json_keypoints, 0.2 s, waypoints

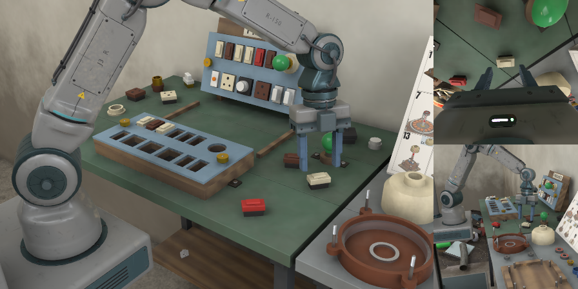R 460 -331 59, -11 -13 -99, 78 -63 0, 59. Camera -324 -735 565, 67 58 -47, 64 -77 -4
{"arm": {"points": [473.3, -316.0, 177.3, 429.7, -306.6, 59.2, 490.7, -356.3, 58.9]}}

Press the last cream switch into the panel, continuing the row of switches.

{"arm": {"points": [473.3, -315.9, 175.4, 429.8, -306.9, 57.2, 491.0, -356.4, 57.1]}}
